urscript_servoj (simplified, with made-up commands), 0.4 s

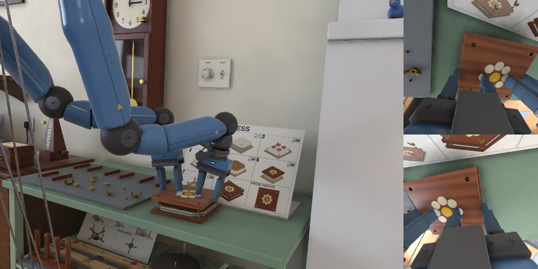R joints 26 10 90 10 -106 -28, 454 -356 804, -2 20 -98, 8 -98 -20, 48. L joints -48 32 58 7 -81 52, 443 -229 804, 1 -19 -98, 8 -98 19, 48. Torso joints 687. Base. Camera -422 -801 1105, 87 47 -12, 48 -88 5
right: servoj([0.4522, 0.1792, 1.5788, 0.1771, -1.8563, -0.4885])
right: rq_move(124)
left: servoj([-0.8400, 0.5558, 1.0105, 0.1197, -1.4158, 0.9144])
left: rq_move(124)
set_torso([0.687])
set_base([0.000, 0.000, 0.0000])

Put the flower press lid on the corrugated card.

right: servoj([0.4511, 0.1774, 1.5701, 0.1874, -1.8514, -0.4861])
right: rq_move(129)
left: servoj([-0.8419, 0.5579, 1.0034, 0.1277, -1.3963, 0.9113])
left: rq_move(129)
set_base([0.000, 0.000, -0.0005])
